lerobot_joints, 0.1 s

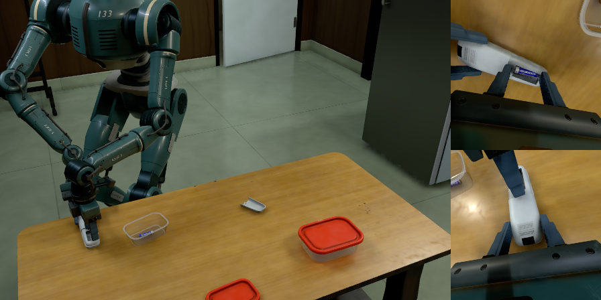R joints 62 -3 -127 67 2 -30 -82, 452 127 517, 50 50 -70, 71 -71 0, 49. L joints 31 10 -25 62 23 -88 -19, 510 194 533, -2 -3 -100, 57 82 -4, 51. Torso joints 249. Base. Camera 1299 964 1385, -80 -34 -50, -38 92 -2
{"right_j1.pos": 61.6, "right_j2.pos": -2.9, "right_j3.pos": -127.4, "right_j4.pos": 67.1, "right_j5.pos": 2.5, "right_j6.pos": -30.3, "right_j7.pos": -81.5, "right_grip.pos": 45, "left_j1.pos": 31.4, "left_j2.pos": 10.4, "left_j3.pos": -24.9, "left_j4.pos": 61.6, "left_j5.pos": 23.0, "left_j6.pos": -88.5, "left_j7.pos": -18.9, "left_grip.pos": 46, "t1.pos": 248.6, "forward.pos": 0.0, "left.pos": 0.0, "turn_left.pos": 0.0}

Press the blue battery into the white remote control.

{"right_j1.pos": 61.6, "right_j2.pos": -2.9, "right_j3.pos": -127.4, "right_j4.pos": 67.1, "right_j5.pos": 2.5, "right_j6.pos": -30.3, "right_j7.pos": -81.5, "right_grip.pos": 35, "left_j1.pos": 31.4, "left_j2.pos": 10.4, "left_j3.pos": -24.9, "left_j4.pos": 61.6, "left_j5.pos": 23.0, "left_j6.pos": -88.5, "left_j7.pos": -18.9, "left_grip.pos": 53, "t1.pos": 248.6, "forward.pos": 0.0, "left.pos": 0.0, "turn_left.pos": 0.0}
